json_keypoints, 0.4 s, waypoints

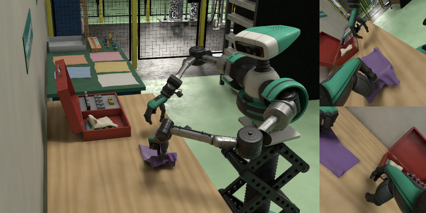R 501 -206 88, 1 0 -100, 99 13 1, 43, tips 15 18 124, 24 76 125, 6 76 125, -10 40 66, -21 39 59. L 549 79 57, -1 -1 -100, 0 100 -1, 0, tips 15 -29 124, 23 -43 123, 6 -43 123, -10 -43 56, -22 -42 50. Base. Camera 961 1474 951, -25 -88 -41, -96 26 2
{"right": {"points": [500.3, -205.7, 208.5, 469.5, -209.6, 88.3, 532.4, -201.5, 88.6], "thumb": [14.8, 17.6, 124.3], "index": [23.8, 75.9, 125.3], "middle": [6.1, 76.3, 125.2], "ring": [-9.9, 40.2, 65.7], "little": [-21.5, 38.9, 59.2]}, "left": {"points": [549.8, 80.2, 176.8, 549.1, 88.7, 56.7, 549.0, 68.7, 56.9], "thumb": [15.3, -29.2, 123.5], "index": [22.7, -43.2, 123.2], "middle": [6.0, -43.0, 123.4], "ring": [-10.0, -43.0, 55.9], "little": [-21.9, -41.9, 50.5]}, "base": [0.0, 0.0, 0.000]}

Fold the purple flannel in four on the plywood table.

{"right": {"points": [500.2, -205.7, 208.4, 469.4, -209.6, 88.2, 532.4, -201.5, 88.6], "thumb": [14.9, 17.4, 124.3], "index": [23.8, 75.7, 125.2], "middle": [6.0, 75.9, 125.2], "ring": [-10.1, 40.3, 65.0], "little": [-21.1, 39.0, 58.4]}, "left": {"points": [549.6, 68.6, 194.0, 548.9, 78.1, 74.0, 548.7, 58.1, 74.0], "thumb": [19.0, -62.4, 110.0], "index": [17.3, -30.7, 116.9], "middle": [4.4, -31.6, 115.7], "ring": [-10.2, -43.2, 55.7], "little": [-21.5, -41.9, 50.4]}}
